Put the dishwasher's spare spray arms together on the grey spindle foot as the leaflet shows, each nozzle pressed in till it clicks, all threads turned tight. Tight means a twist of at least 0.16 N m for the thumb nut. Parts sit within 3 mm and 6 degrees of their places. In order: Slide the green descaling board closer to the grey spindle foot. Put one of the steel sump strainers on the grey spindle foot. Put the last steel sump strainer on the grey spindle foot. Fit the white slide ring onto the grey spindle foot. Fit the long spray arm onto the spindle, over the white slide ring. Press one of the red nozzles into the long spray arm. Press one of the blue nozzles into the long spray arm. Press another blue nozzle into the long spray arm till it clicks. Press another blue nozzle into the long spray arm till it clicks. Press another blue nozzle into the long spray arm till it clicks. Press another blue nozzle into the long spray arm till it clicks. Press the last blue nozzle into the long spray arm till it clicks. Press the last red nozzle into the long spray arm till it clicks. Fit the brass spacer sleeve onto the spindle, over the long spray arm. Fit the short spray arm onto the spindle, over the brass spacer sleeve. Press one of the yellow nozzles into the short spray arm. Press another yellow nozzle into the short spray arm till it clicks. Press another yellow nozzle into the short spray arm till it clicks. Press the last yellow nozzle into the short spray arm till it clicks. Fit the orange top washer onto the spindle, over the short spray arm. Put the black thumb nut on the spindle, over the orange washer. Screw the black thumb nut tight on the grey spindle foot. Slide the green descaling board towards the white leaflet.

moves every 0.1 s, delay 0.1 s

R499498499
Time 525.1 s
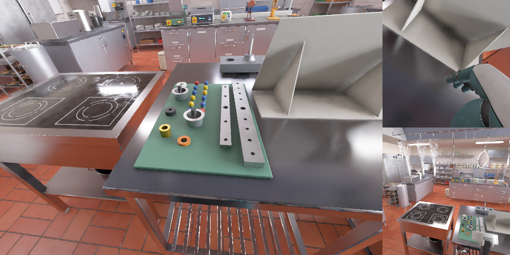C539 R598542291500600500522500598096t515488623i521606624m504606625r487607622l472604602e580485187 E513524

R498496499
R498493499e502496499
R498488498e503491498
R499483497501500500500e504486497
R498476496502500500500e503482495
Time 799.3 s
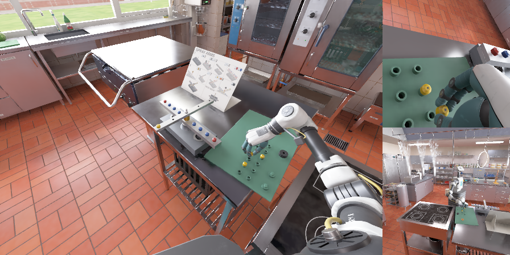C544 R563641354500600500400500493008t515535624i524557625m506559625r490541558l479541553e595600283 E483544

Rt501515495i498493497m500492496
R499498500
Rr500501499
hold
hold
R495484501500501500500
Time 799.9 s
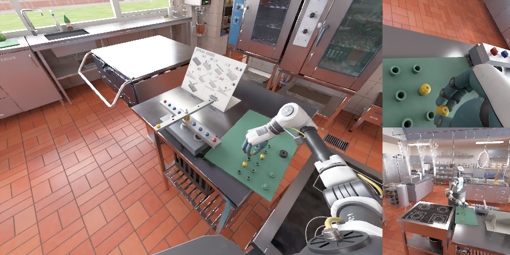C544 R563641354500600500400500493009t516535624i524558625m506559625r490542556l478542551e594600284 E483544

R489469503500502500500
R478460507500504500500
R467461511500505500500
R457465514500507500500
R453471516500508500500
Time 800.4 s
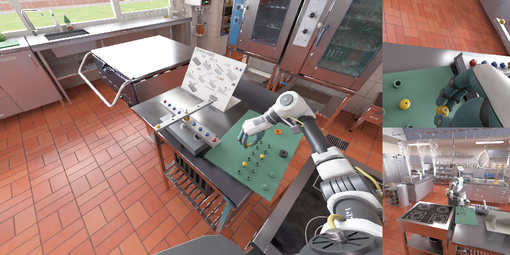C544 R553626358500600500400500499009t516535624i524558625m506559625r490542556l478542551e589599291 E483544

R451476517500508501500
R449479518501509501500
R449483518501509500500
R447485518501509500500
R447486518500509500500
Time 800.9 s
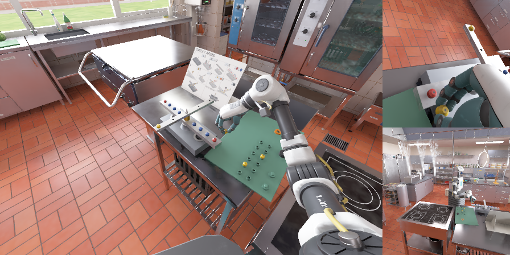C544 R530616366500600500401500513009t516535624i524558625m506559625r490542556l478542551e574602301 E483544

R447487518500509500500t500516494m500491496r500501500
R448489518501509500500t500518494i498491497m500490496
R447491517501509500500t501521492i498489496m500489495
R447493517501509500500
R447495518501509500500m499488494
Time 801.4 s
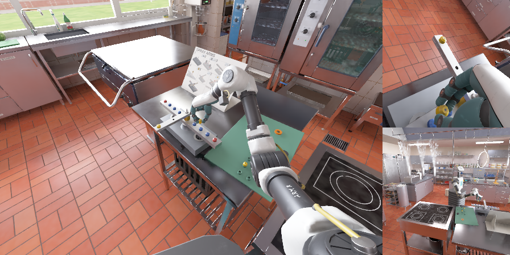C544 R504611376500600500404500528008t515535624i524558625m506560625r490543556l478542551e551602310 E483544

R447498518501509501500t501521492
R449501517501509501500
R460506513501507500500
R473510508501505500500
R487508503
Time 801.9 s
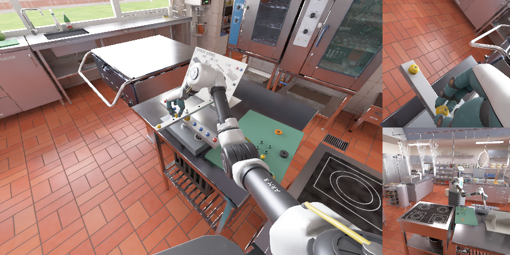C544 R478612386500600500410500543008t515535624i524558625m505559625r490543556l478542551e529598314 E483544

R496503500
hold
hold
hold
R500502499499500502500
